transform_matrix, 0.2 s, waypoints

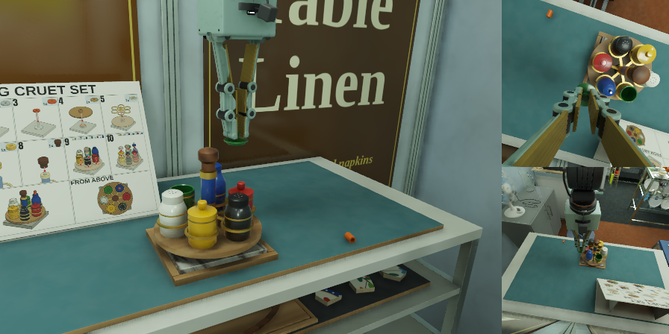R 840 125 218, 0 -1 -100, -17 99 -1, 13. Camera 174 451 381, 83 -45 -32, -47 -88 3
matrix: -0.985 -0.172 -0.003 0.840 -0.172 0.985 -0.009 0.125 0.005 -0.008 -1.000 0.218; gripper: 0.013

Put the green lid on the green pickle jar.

matrix: -0.985 -0.172 0.000 0.843 -0.172 0.985 -0.001 0.176 0.000 -0.001 -1.000 0.240; gripper: 0.010
